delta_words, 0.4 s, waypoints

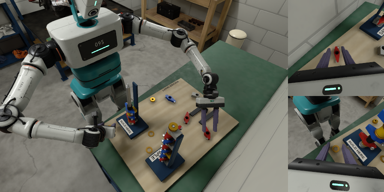R -186 794 468, 5 75 66, 100 0 -7, 51. L 343 771 433, 4 74 -67, -100 0 -6, 46. Base. Camera 835, 0 76 65, 100 -1 0

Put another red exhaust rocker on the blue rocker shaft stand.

R right 0 open 1 L left 1 down 29 away 2 B500500500
